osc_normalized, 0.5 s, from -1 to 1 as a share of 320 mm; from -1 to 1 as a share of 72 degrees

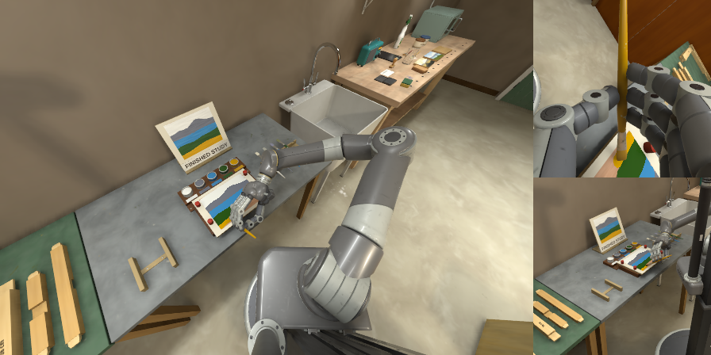R 258 253 127, -83 41 -38, 7 76 65, 5, tips 0 -14 175, 30 12 177, 0 14 178, -30 15 179. Base. Camera 12 158 778, 58 1 -81, 2 -100 0

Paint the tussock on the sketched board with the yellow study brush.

[0.200, -0.186, 0.000, 0.000, 0.000, 0.000, 1.00, 0.000, 0.000, 0.000, 0.000, 0.000, 0.000, 0.000, 0.000, 0.000, 0.000, 0.000, 0.000, 0.000, 0.000, 0.000]
